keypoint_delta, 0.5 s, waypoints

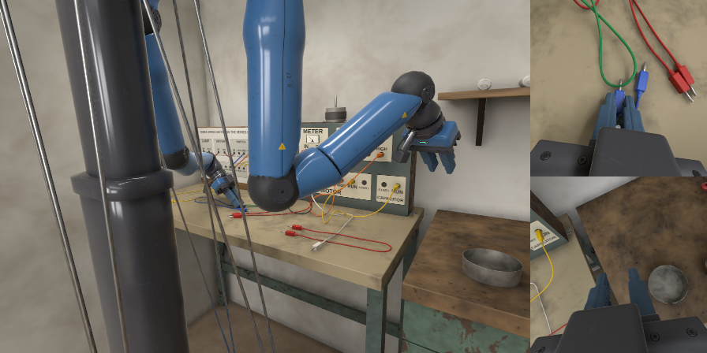R 403 141 671, 54 74 40, 59 0 -81, 27. L -123 353 1123, 57 75 -35, -53 0 -85, 12. Base. Camera 373, -1 22 98, 100 5 0

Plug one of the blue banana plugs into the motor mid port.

R501499500498500502499500502 L524440480521500529503500511 B501500501
